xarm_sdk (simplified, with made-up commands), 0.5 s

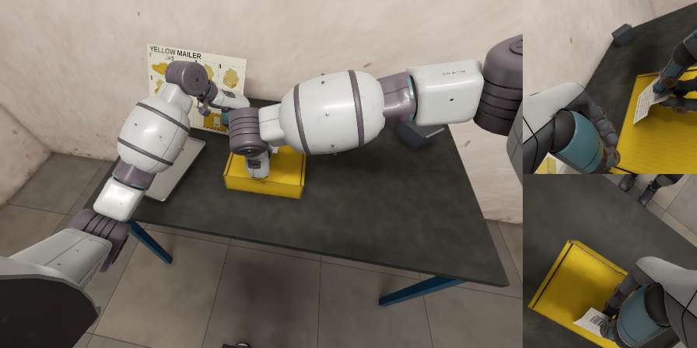R 615 102 946, 87 4 -49, -50 1 -87, 0, tips 22 48 153, 30 64 154, 6 64 154. L 694 209 942, 0 0 -100, -66 75 -1, 5, tips 21 -45 153, 30 -71 155, 6 -70 154. Base. Head 11 54. Camera 127 14 1517, 57 12 -81, 20 -98 0
right.set_servo_cartesian([615.3, 102.3, 945.8, -119.6, 1.6, -88.4])
right.set_gripper_position(0)
right.move_thumb(21.7, 47.8, 152.7)
right.move_index(29.7, 63.8, 154.1)
right.move_middle(5.5, 64.1, 153.8)
left.set_servo_cartesian([694.0, 209.0, 942.5, -179.6, 0.0, -138.8])
left.set_gripper_position(34)
left.move_thumb(21.4, -45.3, 153.4)
left.move_index(29.6, -70.7, 154.7)
left.move_middle(5.9, -70.3, 153.9)
base.move(0.0, 0.0, 0.0)
head.move(11.4, 54.4)

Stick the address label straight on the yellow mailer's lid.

right.set_servo_cartesian([605.5, 99.4, 908.5, -119.8, 1.9, -88.6])
right.move_thumb(21.2, 56.2, 150.0)
right.move_index(29.4, 58.5, 152.0)
right.move_middle(5.9, 61.0, 152.8)
left.set_servo_cartesian([694.0, 209.2, 943.1, -179.6, 0.1, -138.8])
left.set_gripper_position(36)
left.move_thumb(21.6, -45.6, 153.7)
left.move_index(29.6, -71.0, 154.8)
left.move_middle(5.8, -71.1, 154.3)
base.move(0.0, -0.1, 0.0)
